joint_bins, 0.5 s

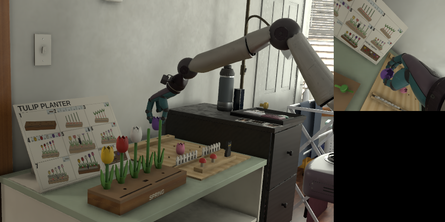R joints -8 41 1 71 -8 31 12, 722 106 196, 0 0 -100, 100 4 0, 29, tips 15 26 124, 24 70 125, 5 69 125, -10 43 56, -22 42 51. Torso joints 613. Base. Camera -197 1248 495, 60 -78 -17, -79 -61 5

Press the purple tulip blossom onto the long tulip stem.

89 108 121 130 114 149 161 36 128 128 128 128 128 128 128 128 128 128 128 128 128 128 128 128 128 128 128
